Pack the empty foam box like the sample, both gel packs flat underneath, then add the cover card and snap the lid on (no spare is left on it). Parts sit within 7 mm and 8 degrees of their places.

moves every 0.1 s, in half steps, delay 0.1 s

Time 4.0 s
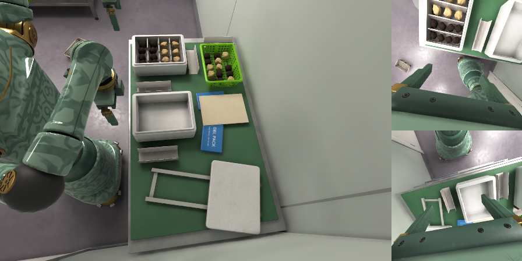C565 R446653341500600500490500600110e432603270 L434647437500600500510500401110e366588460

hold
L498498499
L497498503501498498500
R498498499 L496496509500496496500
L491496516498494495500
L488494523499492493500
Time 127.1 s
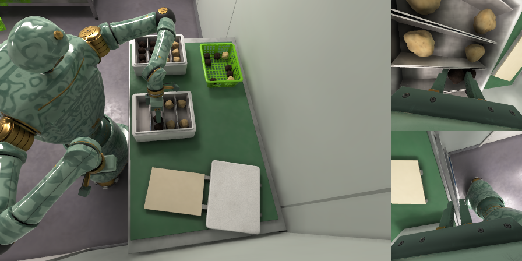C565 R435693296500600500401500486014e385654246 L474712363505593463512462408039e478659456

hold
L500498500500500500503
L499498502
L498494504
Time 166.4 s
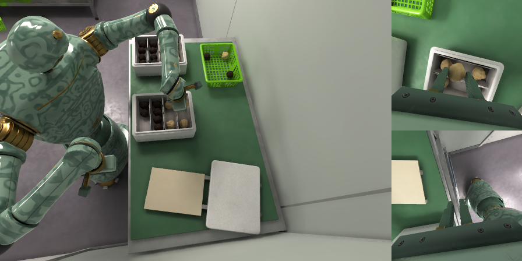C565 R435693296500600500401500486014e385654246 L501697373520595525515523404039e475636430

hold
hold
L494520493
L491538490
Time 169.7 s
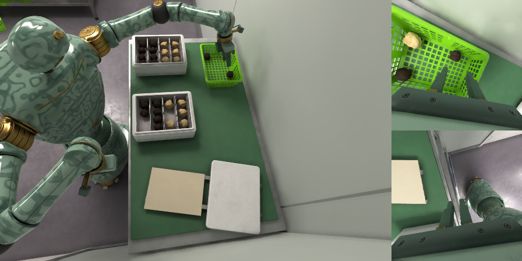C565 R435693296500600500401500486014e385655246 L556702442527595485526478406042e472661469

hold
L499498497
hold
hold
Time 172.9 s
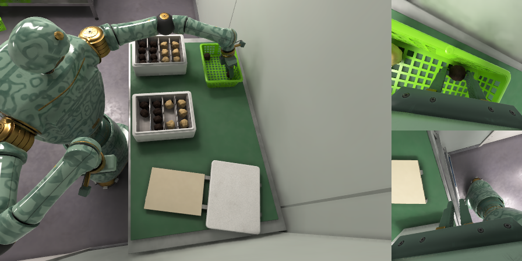C565 R435693296500600500401500486014e385655246 L563722440528595485526478406041e477669462

L498498499500500500497
hold
L499498502500500500497
hold
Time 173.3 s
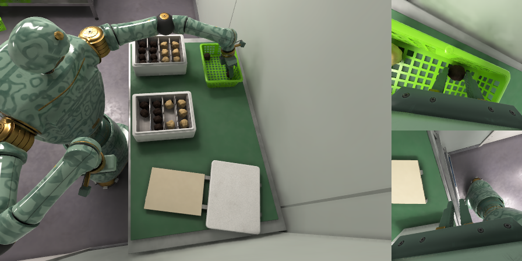C565 R435693296500600500401500486014e385655246 L563722440528595485526478406037e477669461

hold
L497494501
L489470504
L482442505
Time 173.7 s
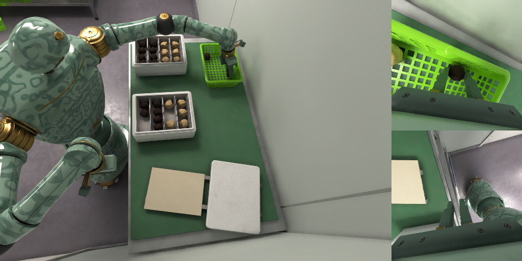C565 R435693296500600500401500486014e385655246 L563721441527595485526478406036e477669461

L478416501
L474406489
L456416466500502500500
L433436443500504500500
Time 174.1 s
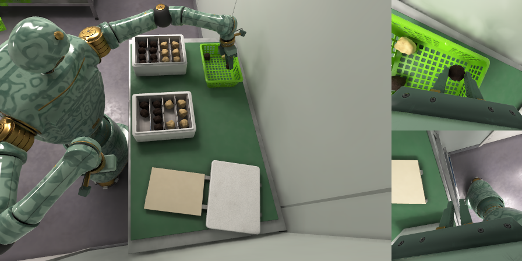C565 R435693296500600500401500486014e385655246 L558703439528595485526478406036e474662466

L417460429500506500500
L412482422e475486533
L411494420499504502500e482486523
L408496421499506502500
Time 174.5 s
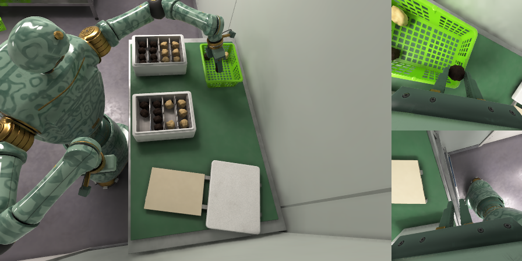C565 R435693296500600500401500486014e385655246 L541696424528595485523478405036e468658474

L406498420
L407498418499504502500
L409496419499506502500
L409496419
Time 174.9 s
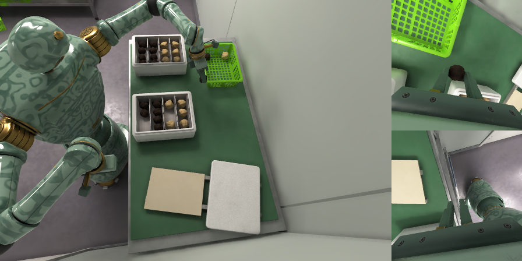C565 R435693296500600500401500486014e385655246 L524696409528595484521478405036e467656476

L407498418499504502500
L406498420499506502500
L408498421498506504500
L409496419e517460451
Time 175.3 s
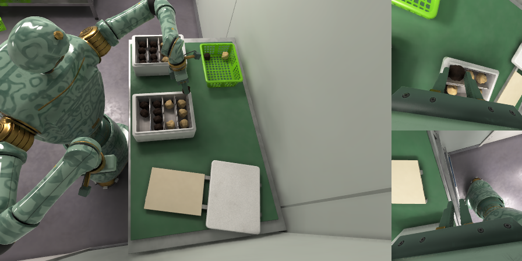C565 R435693296500600500401500486014e385655246 L502695390527595483517478404036e469651471

L407496418499504502500
L407496418499506502500
L406496420499506502500
L408498421499506502500
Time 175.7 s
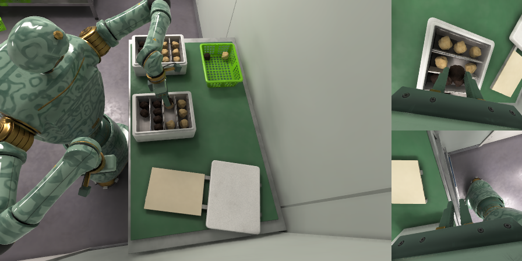C565 R435693296500600500401500486014e385655246 L482695373526595482514478403036e473642457

L409500419499506502500
L412504422499506502500
L432514436
L457520453
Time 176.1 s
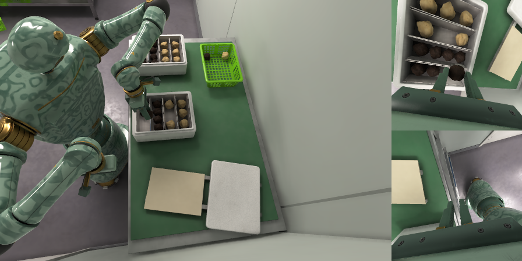C565 R435693296500600500401500486014e385655246 L464695357526595482510478403036e473633437

L480514476497502501500
hold
hold
hold
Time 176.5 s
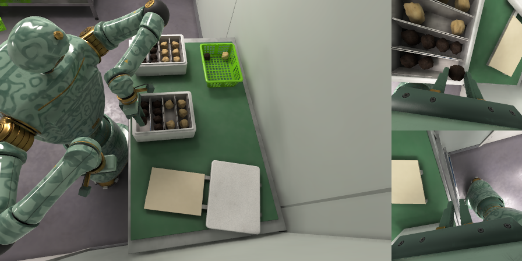C565 R435693296500600500401500486014e385655246 L460698352525595480510477403036e473632429

L491524505
L485548509
L494560504
L504558495
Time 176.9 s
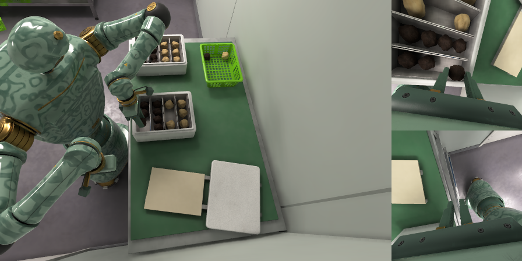C565 R435693296500600500401500486014e385655246 L458705353525595480510477403036e474634428

L508546492
L507530494e511528490
L503514497
hold
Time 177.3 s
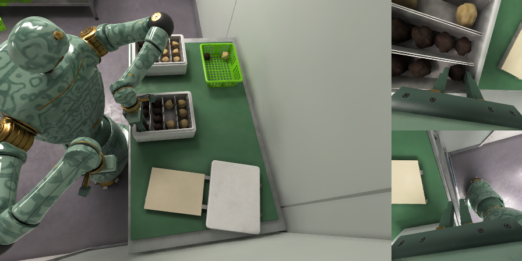C565 R435693296500600500401500486014e385655246 L460714352525595481510478403036e477641425

L500498500500500500500
L499498502
L499498502500500500503
hold
L497494501
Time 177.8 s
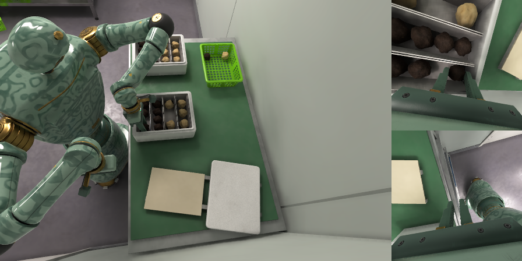C565 R435693296500600500401500486014e385655246 L460714352525595480510478403040e478642425

L491470507
L488444517
L506436535
L532446557503504499500
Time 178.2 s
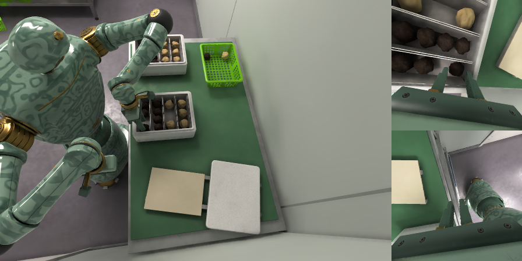C565 R435693296500600500401500486014e385655246 L459708353525595480510477403039e476637427

L557468579509514500500
L571488594513522499500
L577498599514524497500
L578502601514522497500
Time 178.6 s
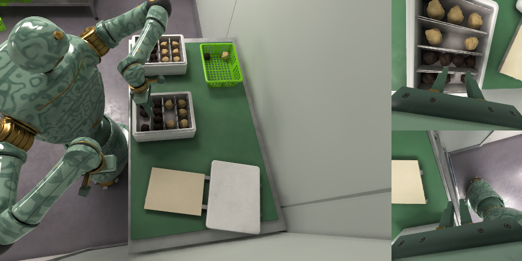C565 R435693296500600500401500486014e385655246 L470700369523596483501482402039e474639448

L580502602514520497500
L580504602512520497500
L581502600512520498500
L579502600513518499500
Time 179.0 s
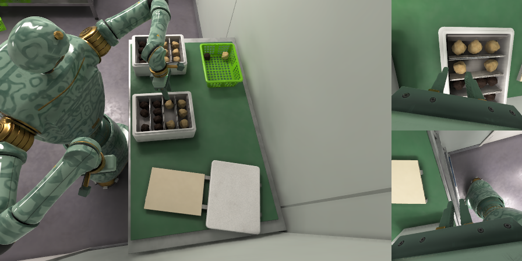C565 R435693296500600500401500486014e385655246 L487700390522597487484491402039e469649470

L578502601514518497500
L580502602513520495500
L580502602511520494500
L581502600511518494500
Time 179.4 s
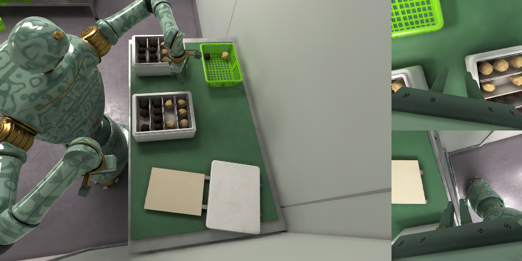C565 R435693296500600500401500486014e385655246 L504700411522597492470499405039e462657481

L581502600511518494500
L583500601511518494500
L580502602511518494500
L581502600512520492500
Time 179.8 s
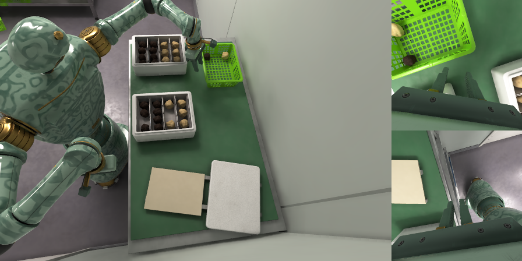C565 R435693296500600500401500486014e385655246 L521701433524597495457506410039e458662486

L581502600512520492500
L581502600512520492500
L581504600512522492500
L579508595513522490500
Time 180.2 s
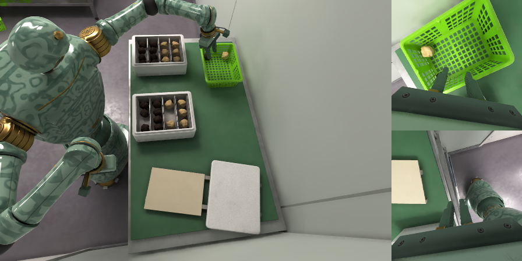C565 R435693296500600500401500486014e385655246 L536701451527596498446514417039e459664486

L564516574509514493500e524498475
L546522550506506496500
L526514526
hold
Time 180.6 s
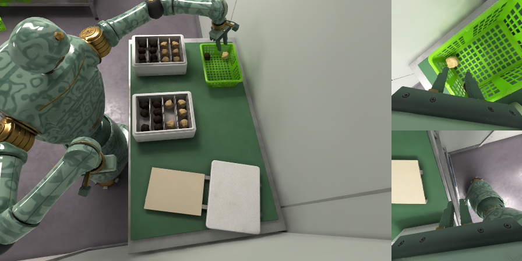C565 R435694296500600500401500486014e385655246 L552704470531595500436521426039e464664480

hold
hold
hold
hold
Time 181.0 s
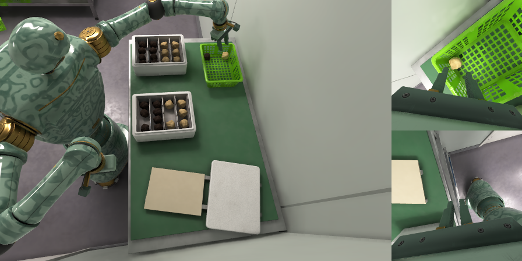C565 R435693296500600500401500486014e385655246 L553705471531595501436522426039e465664480

L508524501500500500509
L516550503
L521564502
L519562502
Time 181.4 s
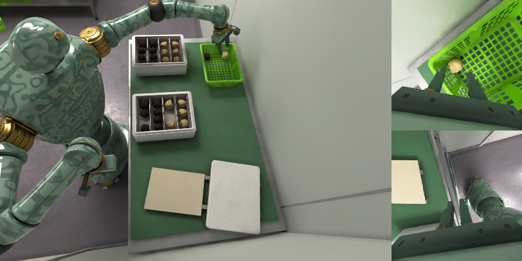C565 R435693296500600500401500486014e385655246 L556712471531595501436522426048e466666479

L515548500
L509532500
L504514500
L500504500
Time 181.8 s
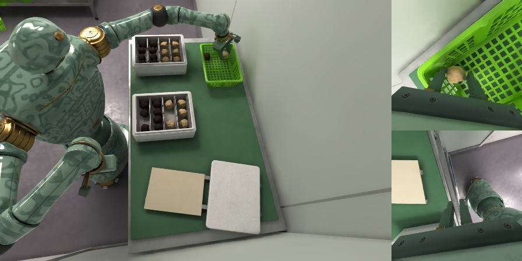C565 R435693296500600500401500486014e385655246 L559721471531595501436522427048e469670475

hold
hold
L499498502
L499498502500500500497
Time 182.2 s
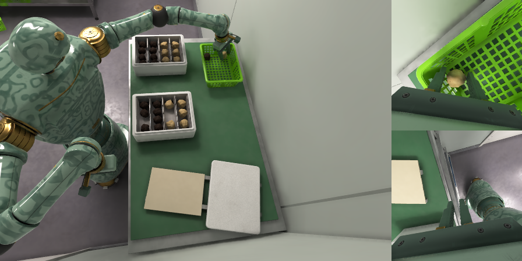C565 R435693296500600500401500486014e385655246 L559722471531595501436522427048e469670475

hold
L498498499500500500497
hold
L497494501
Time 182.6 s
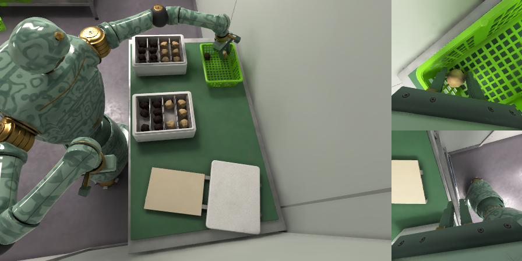C565 R435693296500600500401500486014e385655246 L559722471531595501436522427044e469670475

L491470500
L482444497
L472426484
L467422466500498500500
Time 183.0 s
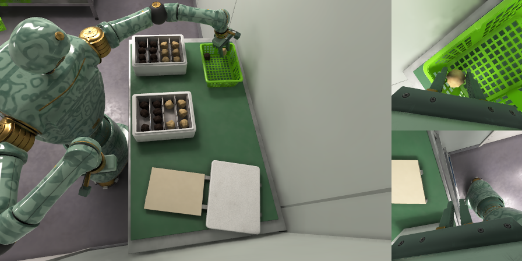C565 R435693296500600500401500486014e385655246 L556714471531595501436522426043e468668477

L456440440500488500500e478474521
L444462419500476500500
L436478407499472502500
L435486404499474502500
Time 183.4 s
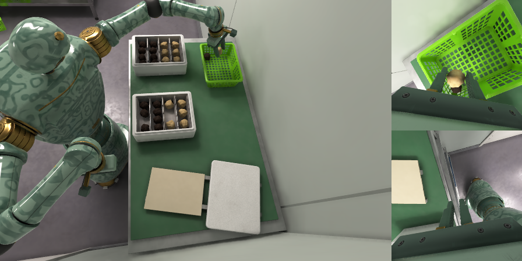C565 R435693296500600500401500486014e385655246 L546703457532595505445523419043e463663482

L437490405499476502500
L435490404499476502500
L434490402499476502500
L434490402499478502500e521466468
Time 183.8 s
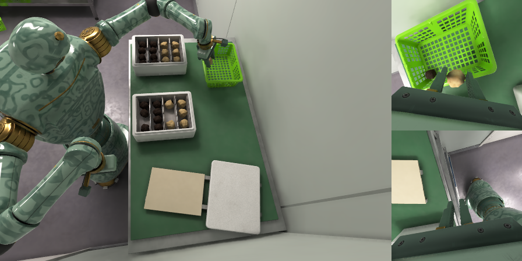C565 R435693296500600500401500486014e385655246 L532700436531595511461523411043e464660481

L435490404499478502500
L433488403499476502500
L434492402498476504500
L436490402499478502500
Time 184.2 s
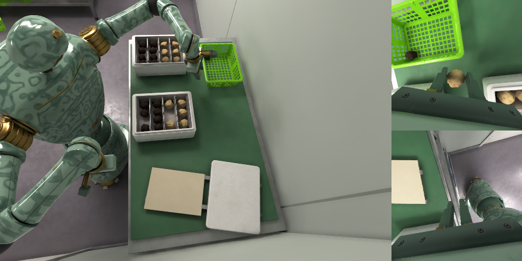C565 R435693296500600500401500486014e385654246 L518698416528595516477523405043e468653472

L433488403499478502500
L433488403499478502500
L433490403499476502500
L435490404499476502500
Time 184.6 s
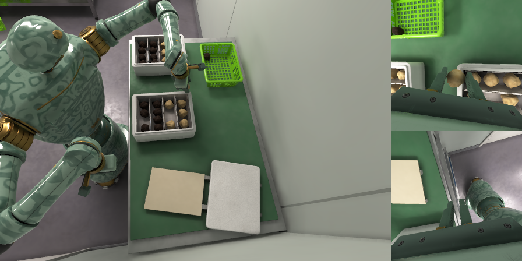C565 R435693296500600500401500486014e385654246 L504696395525595521494523403043e473642456

L434492406499474502500
L436496411499472502500
L451506431499480502500
L468516453
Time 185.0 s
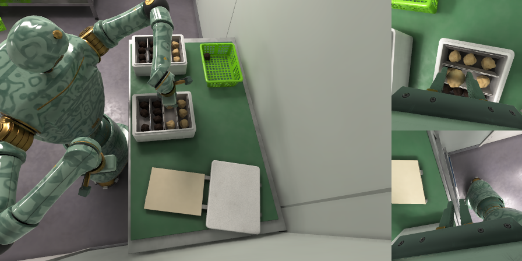C565 R435693296500600500401500486014e385654246 L491695376520595525513523404043e473632435

L485512478497498501500
L494504493
hold
hold
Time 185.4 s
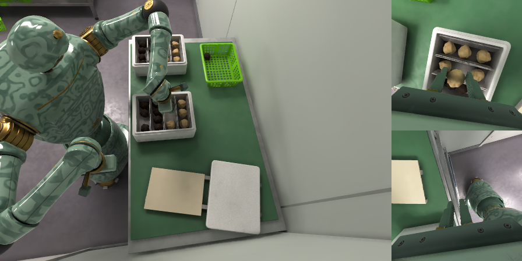C565 R435693296500600500401500486014e385654246 L488697371519595525515522404043e473631428

L502526496
L501554494
L503554499
L505538504
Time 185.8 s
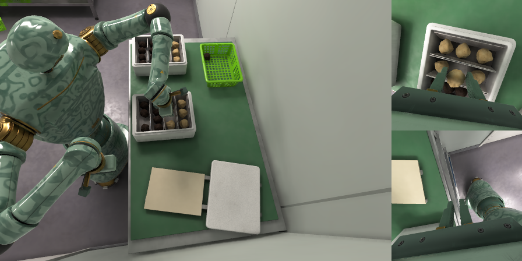C565 R435693296500600500401500486014e385654246 L488705370519595525515522404043e474634427

L502518505
hold
L499500502
hold
L499498502501500498503
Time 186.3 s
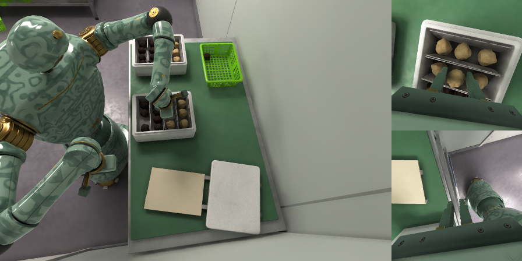C565 R435693296500600500401500486014e385654246 L489708371519595525515522404043e476637427

hold
L498494499
L497472501
L502450512499502502500
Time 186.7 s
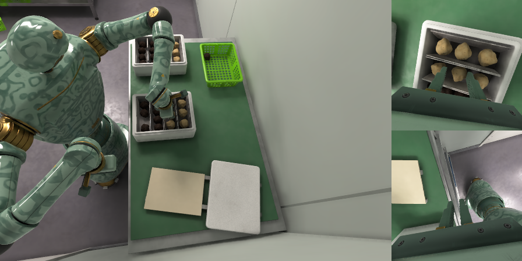C565 R435693296500600500401500486014e385654246 L489708371520595525515522404046e476637427

L521454548496514505500e496498566
L540474585495524507500e502526610
L550490607494528508500
L551496609494528508500
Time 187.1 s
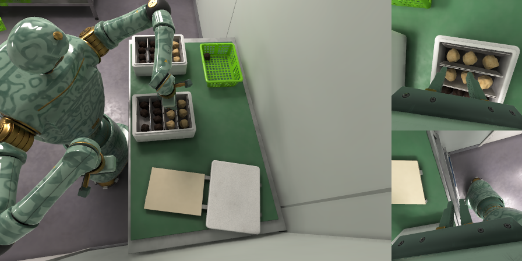C565 R435694296500600500401500486014e385655246 L493700381519596521505520402046e475637441

L548500606495528507500
L551500605495526507500
L552502607495526507500
L551500609495526507500
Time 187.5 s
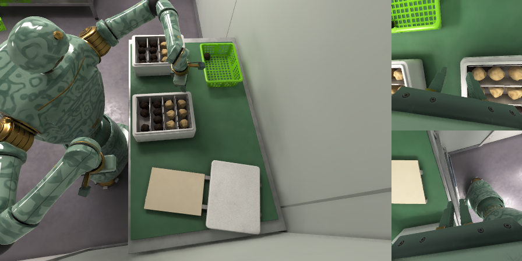C565 R435693296500600500401500486014e385655246 L504699404516598512483515403046e471647465

L547500608495526507500
L548500606497526507500
L550500607499526508500
L550500607499526508500
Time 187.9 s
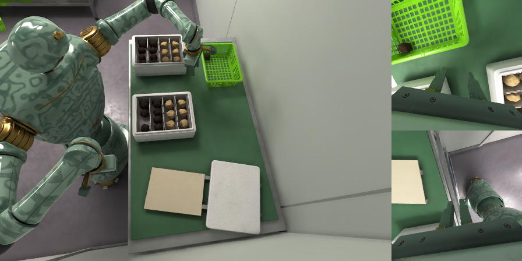C565 R435693296500600500401500486014e385655246 L515700427512599505463509407046e464656480

L547500608499526508500
L547500608499528508500
L548504606499530508500
L547510599499532508500
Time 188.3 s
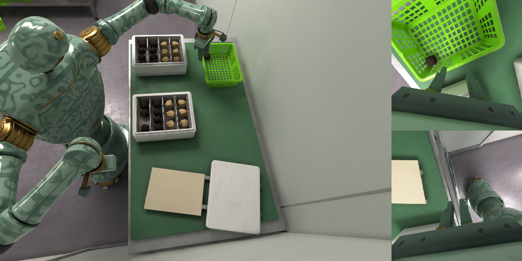C565 R435693296500600500401500486014e385655246 L526700450505600501445504417046e461661484

L535520574499522506500
L523528547501510503500
L512518523
hold
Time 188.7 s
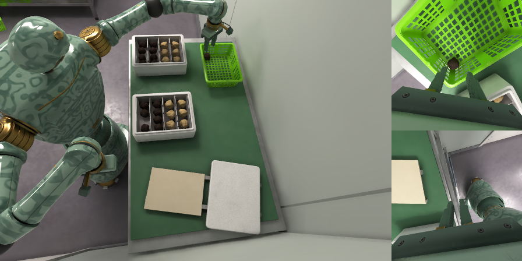C565 R435693296500600500401500486014e385655246 L534704467500600499432499427046e464663481

hold
hold
hold
hold
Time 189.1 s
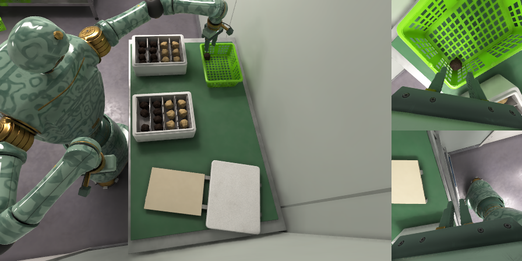C565 R435693296500600500401500486014e385655246 L534705468500600500432500427046e464663481

hold
L501500498
hold
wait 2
L497522501500488500495
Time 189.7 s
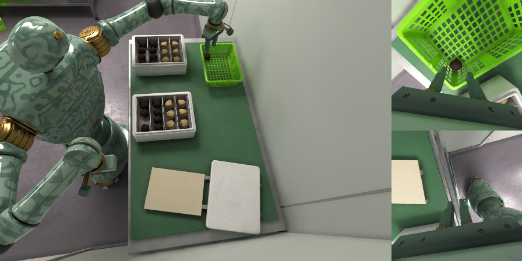C565 R435693296500600500401500486014e385655246 L534705468500600500432500427046e464663481

L497548501500478500500
L499564502500482500500
L499562502
L497548501
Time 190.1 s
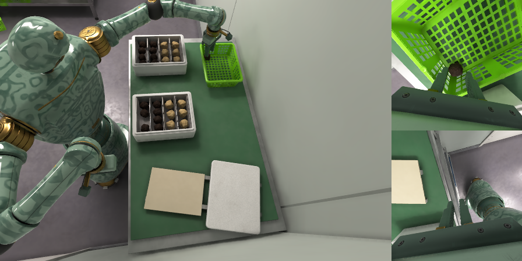C565 R435693296500600500401500486014e385655246 L534716468500600500441500420041e463666482

L498534499
L500516500
L500504500
hold
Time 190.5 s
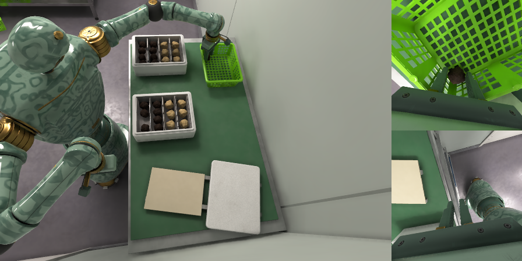C565 R435693296500600500401500486014e385655246 L534722468500600500441500420041e463669482

hold
L498498499500500500497
hold
hold
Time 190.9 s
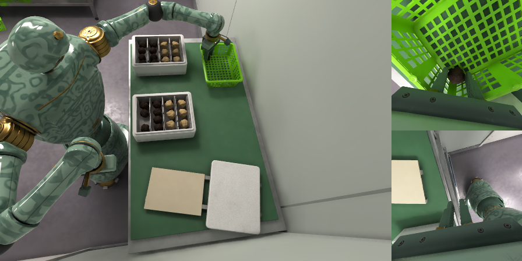C565 R435693296500600500401500486014e385655246 L534722468500600500441500420039e463669482

hold
L499482502
L499454502
L497426497e504470495
L493408491500496500500
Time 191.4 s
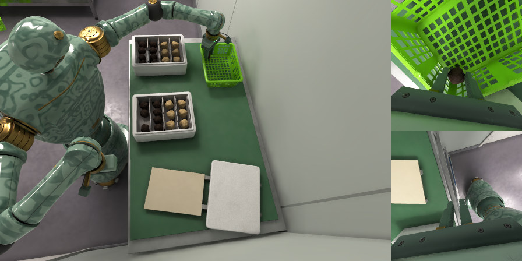C565 R435693296500600500401500486014e385655246 L534718468500600500440500420039e463667482

L483404475500492500500
L464414452500488500500
L450438430501484503500
L439468415501480503500
